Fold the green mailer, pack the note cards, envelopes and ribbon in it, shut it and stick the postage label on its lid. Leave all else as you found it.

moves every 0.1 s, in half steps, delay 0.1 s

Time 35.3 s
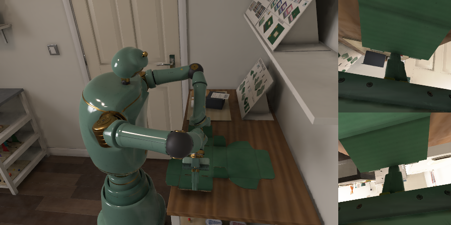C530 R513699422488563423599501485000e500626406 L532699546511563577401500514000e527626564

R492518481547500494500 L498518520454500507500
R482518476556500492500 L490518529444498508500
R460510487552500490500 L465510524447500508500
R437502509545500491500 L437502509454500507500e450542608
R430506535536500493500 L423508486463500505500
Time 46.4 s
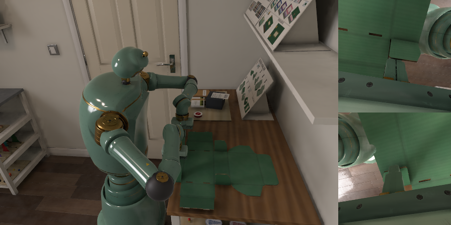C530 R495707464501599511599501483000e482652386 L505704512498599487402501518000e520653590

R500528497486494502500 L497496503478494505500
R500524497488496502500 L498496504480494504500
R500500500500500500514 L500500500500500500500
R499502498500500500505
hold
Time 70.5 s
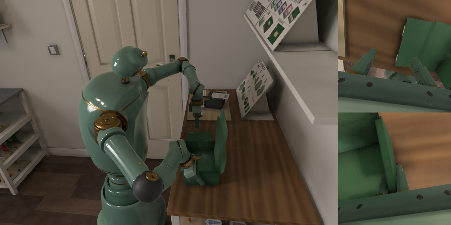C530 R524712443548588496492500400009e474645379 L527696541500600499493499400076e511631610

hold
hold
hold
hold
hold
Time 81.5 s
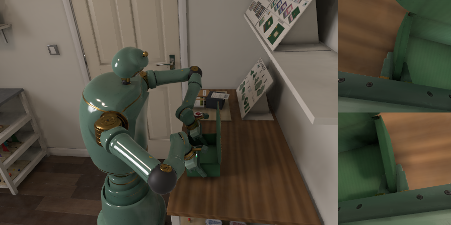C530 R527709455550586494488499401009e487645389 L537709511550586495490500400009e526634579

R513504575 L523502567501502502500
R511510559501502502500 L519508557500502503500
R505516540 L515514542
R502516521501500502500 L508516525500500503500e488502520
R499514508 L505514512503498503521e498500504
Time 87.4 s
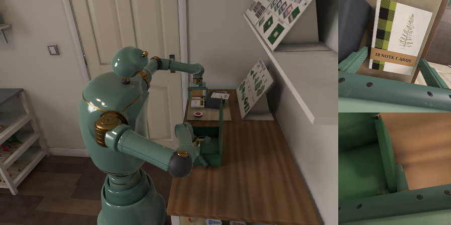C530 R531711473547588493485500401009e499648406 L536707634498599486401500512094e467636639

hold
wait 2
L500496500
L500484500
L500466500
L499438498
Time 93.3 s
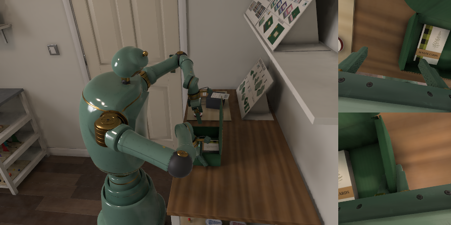C530 R531711473547588493485500401009e499648406 L532685543524597496486499401109e508622612

L514496619
L511500619501500502500
L508500619
L508500619504498505500
L508502619502498506500
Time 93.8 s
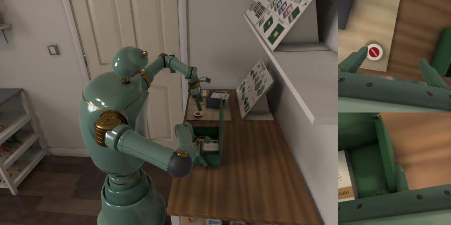C530 R531711473547588493485500401009e499648406 L535684575525597496486499401109e481631634

L510502617501500504500
L507500617501500504500
L507500617502500506500
L508500619504500505500
L508502619503500503500e470512502
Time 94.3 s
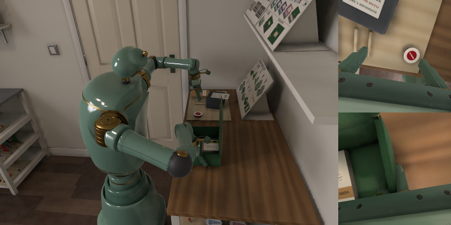C530 R531711473547588493485500401009e499648406 L538684607521598496486499401109e462635640

L507500617503498503500e480510501
L509500616502498506500e492506499
L509500616e503500497
L509502616503500503500e510496497
L507500614504500505500e521494498
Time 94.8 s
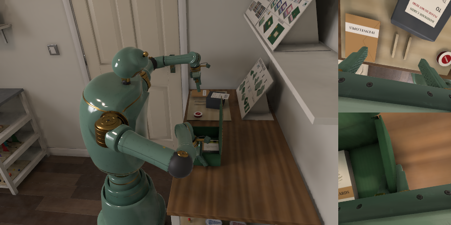C530 R531711473547588493485500401009e499648406 L540685639517598497486499401109e458637641

L508500609
L507500583503500503500
L505500559
L502500530
hold
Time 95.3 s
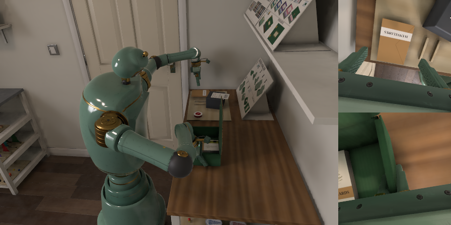C530 R531711473547588493485500401009e499648406 L541685662514599497486499401109e465635639

hold
L500498500
L500502500
L504518499
L506536498500498500500
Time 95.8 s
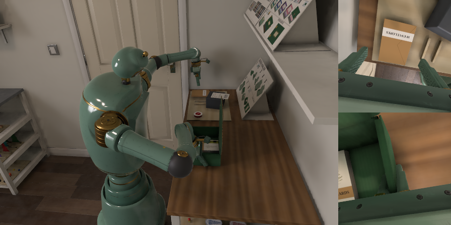C530 R531711473547588493485500401009e499648406 L541686662514599498486500401109e465635639

L508558494
L509572492500498500500
L508568494
L505556496
L500540500
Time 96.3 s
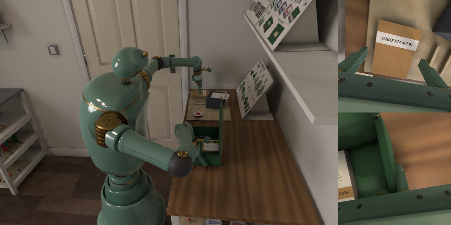C530 R531712473547588493485500401009e499648406 L544702661514599499487500401109e468636639

L500524500
L499510498
hold
L500500500
L500500500500500500471
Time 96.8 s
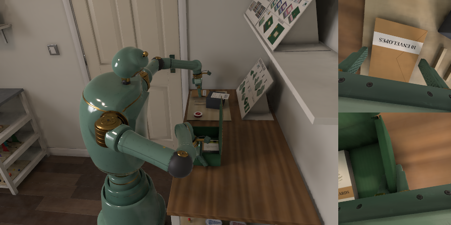C530 R531711473547588493485500401009e499648406 L543707661514599499487501401109e469637638

hold
hold
hold
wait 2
L500496500
L500484500
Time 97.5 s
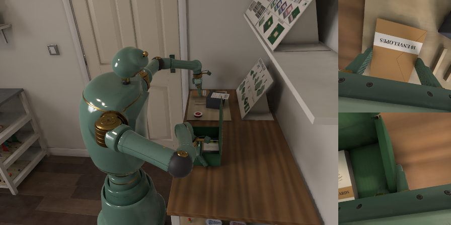C530 R531711473547588493485500401009e499648406 L544707661514599499487501401089e469637638

L500466500
L500438500
L500416500
L500420500
L500438500
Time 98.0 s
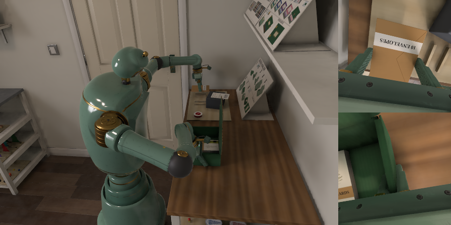C530 R531711473547588493485500401009e499648406 L544695661514599499487500401089e467635639

L500466500
hold
hold
hold
L497498471
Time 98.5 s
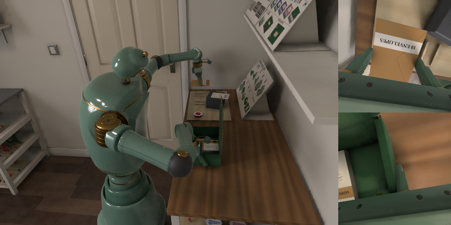C530 R531711473547588493485500401009e499648406 L544686661514599498488500401089e468635639

L494498440
L492498410
L490500386
L490500373
L488500371
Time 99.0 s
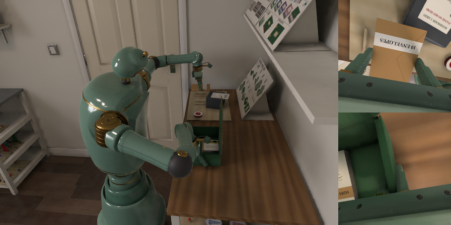C530 R531711473547588493485500401009e499648406 L542686639514599499488501401089e463635640

L488500371
L488500371
L488500371
L488500371500502500500
L488500371
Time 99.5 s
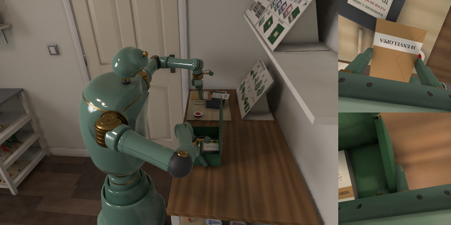C530 R531711473547588493485500401009e499648406 L539686604514599499488501401089e467635639

L490500370e572490476
L490500370e579482470
L490498373
L490498373
L488498371
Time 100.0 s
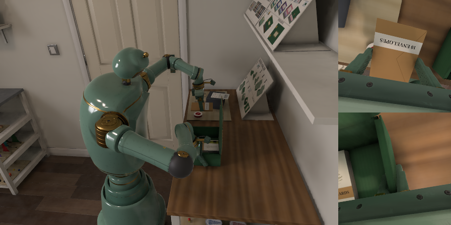C530 R531712473546588493485500401009e499648406 L537686569514599499487501401089e487631631

L490500370
L493502370
L496500370
L497500372
L498502374
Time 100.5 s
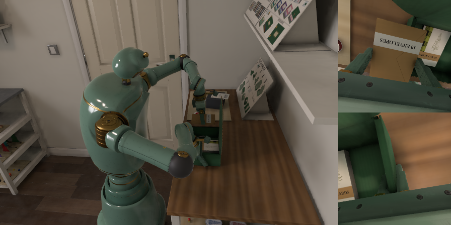C530 R531712473547588493485500401009e499648406 L535686534513599499487501401089e513626608

L497508382
L498526408
L498546436e521538441
L502562465
L506570485
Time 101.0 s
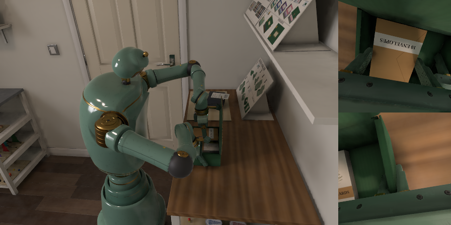C530 R531711473547588493485501401009e499648406 L535694509513599499487501401089e525627582

L508566494
L506552498
L503536500
L502520499499502498517
L502510499
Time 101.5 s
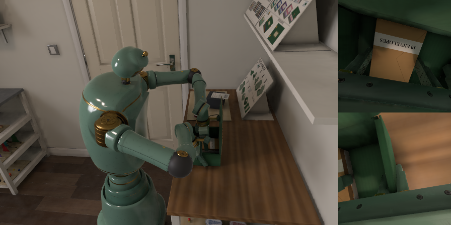C530 R531712473546588493485500401009e499648406 L537708508514599499487500401089e525638579

hold
hold
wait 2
L498484501
L497462503
L495434507
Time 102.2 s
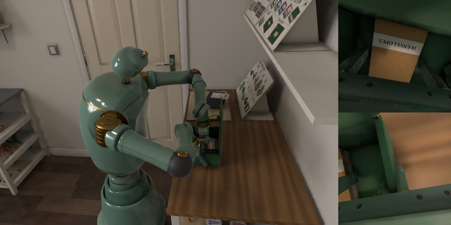C530 R531712473546588493485500401009e499648406 L537708508514599498486500401106e525639579

L490414516500500500495
L489418540500500497500
L491436567500500494487
L495462596499500493500
L496480616501500492492
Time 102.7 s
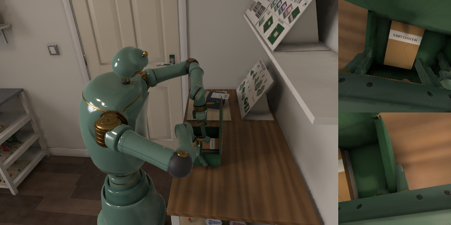C530 R531712473547588493485501401009e499648406 L534689516517599497486500401093e522625589

L498488625499500490500
L498492625499500490495
L498494625
L498498625
L497506620501500504500
